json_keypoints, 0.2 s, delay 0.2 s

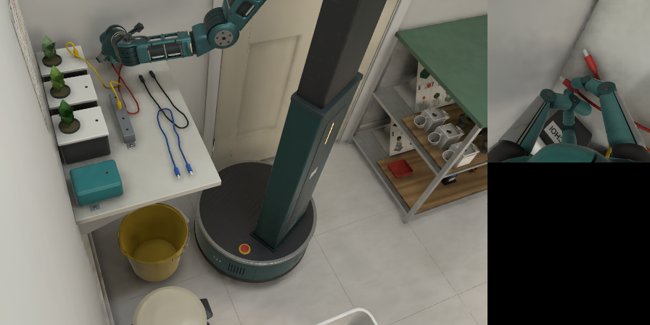R 533 259 40, 55 -11 -82, -70 47 -54, 18, tips 0 27 115, 12 7 151, -10 6 150. Base. Camera -451 998 1060, 30 -54 -79, -78 -61 12
{"arm": {"points": [466.5, 272.8, 138.9, 546.4, 250.0, 50.2, 519.5, 268.1, 29.6], "thumb": [0.0, 26.8, 115.3], "index": [11.9, 6.9, 150.8], "middle": [-10.4, 6.0, 149.5]}, "base": [0.0, 0.0, 0.000]}

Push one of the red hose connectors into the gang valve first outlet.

{"arm": {"points": [429.2, 229.6, 153.9, 513.4, 237.9, 68.0, 500.2, 255.5, 60.0], "thumb": [0.0, 26.7, 115.3], "index": [-5.4, -3.7, 139.2], "middle": [6.8, -3.5, 137.3]}, "base": [-0.1, 0.0, 0.000]}
